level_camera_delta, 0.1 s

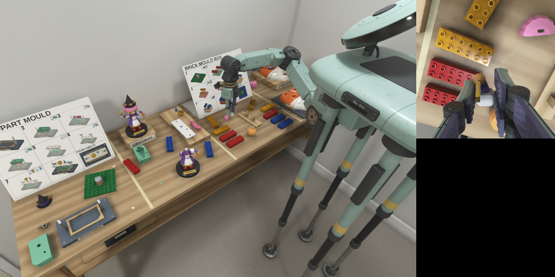R 106 713 993, 4 100 -2, 54 -1 84, 18. Base. Camera 840, 0 67 74, 100 1 0

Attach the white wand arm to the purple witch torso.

R459492452500482501494 B500500500
